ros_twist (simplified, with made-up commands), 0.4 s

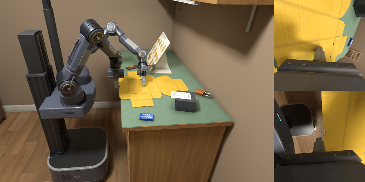R 338 -25 22, 0 0 -100, 100 0 0, 0. L 540 -6 16, 0 -65 -76, -1 -76 65, 0. Base. Camera 356 -1161 626, 10 86 -50, 99 -10 2

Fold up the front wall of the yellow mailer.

right_twist: {linear: {x: 0.027, y: -0.002, z: -0.008}, angular: {x: 0.02, y: -0.02, z: 0.00}}
right_gripper: {position: 0.000}
left_twist: {linear: {x: 0.000, y: 0.000, z: 0.000}, angular: {x: 0.00, y: 0.00, z: 0.00}}
left_gripper: {position: 0.000}
cmd_vel: {linear: {x: 0.000, y: 0.000}, angular: {z: 0.000}}
